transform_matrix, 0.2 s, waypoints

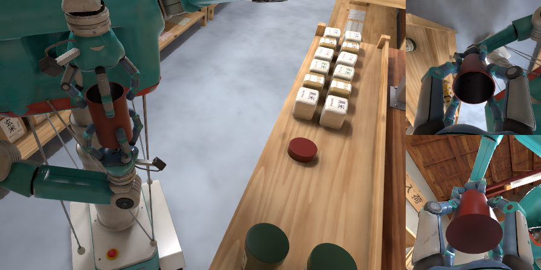R 328 56 223, -1 0 100, -94 -33 -1, 60, tips 0 -39 123, 40 0 123, 0 35 122, -34 0 122. L 330 59 278, 0 0 -100, 0 -100 0, 66, tips 0 40 123, 39 0 123, 0 -39 123, -40 0 123. Camera 797 63 599, -68 27 -68, 34 94 3
right matrix: -0.330 -0.944 -0.006 0.328 0.944 -0.330 -0.002 0.056 0.000 -0.006 1.000 0.223; gripper: 0.060; thumb: 0.000 -0.039 0.123; index: 0.040 0.000 0.123; middle: 0.000 0.035 0.122; ring: -0.034 0.000 0.122
left matrix: 1.000 0.002 0.003 0.330 0.002 -1.000 -0.002 0.059 0.003 0.002 -1.000 0.278; gripper: 0.066; thumb: 0.000 0.040 0.123; index: 0.039 0.000 0.123; middle: 0.000 -0.039 0.123; ring: -0.040 0.000 0.123

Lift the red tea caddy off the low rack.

right matrix: -0.332 -0.943 -0.007 0.328 0.943 -0.332 -0.002 0.056 0.000 -0.008 1.000 0.223; gripper: 0.046; thumb: 0.000 -0.013 0.113; index: 0.002 0.000 0.107; middle: 0.000 -0.001 0.105; ring: 0.000 0.000 0.106
left matrix: 1.000 0.001 0.004 0.330 0.001 -1.000 -0.002 0.060 0.004 0.002 -1.000 0.291; gripper: 0.075; thumb: 0.000 0.047 0.123; index: 0.046 0.000 0.123; middle: 0.000 -0.047 0.123; ring: -0.047 0.000 0.123
